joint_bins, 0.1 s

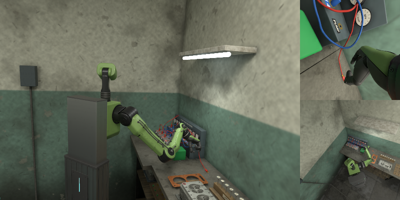R joints 17 42 100 -97 16, 478 -516 900, -30 -43 -85, 84 -54 -2, 14, tips 17 26 107, 17 68 108, 6 44 74, -10 40 66. Torso joints 666. Base. Camera -911 -842 1513, 87 47 -16, 48 -88 5

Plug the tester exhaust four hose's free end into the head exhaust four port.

128 132 113 132 143 37 128 128 128 128 128 128 128 128 128 128 128 128 128 128 128 128
